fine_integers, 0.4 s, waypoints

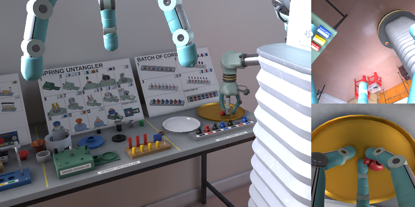R 40 -655 21, -1 -1 -100, 100 5 -1, 17, tips 0 -23 147, 12 6 149, -12 6 149. L 538 260 497, 0 0 -100, 0 -100 0, 142, tips 0 82 147, 71 -41 147, -71 -41 147. Base. Camera 536 581 553, -12 -93 -34, -99 15 -5
3979,-65494,2125,21665,22725,-160,1695,0,-2275,14701,1213,610,14883,-1170,585,14902,53788,26004,49671,-31413,-1,27,14210,0,8201,14657,7110,-4105,14652,-7109,-4104,14653,0,0,0

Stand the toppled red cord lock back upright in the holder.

4003,-64548,8955,19897,23378,-805,1303,0,-2346,14675,931,595,14795,-943,525,14842,53823,25959,49669,-31422,2,32,14210,0,8202,14656,7110,-4105,14652,-7110,-4104,14653,1,2,-2
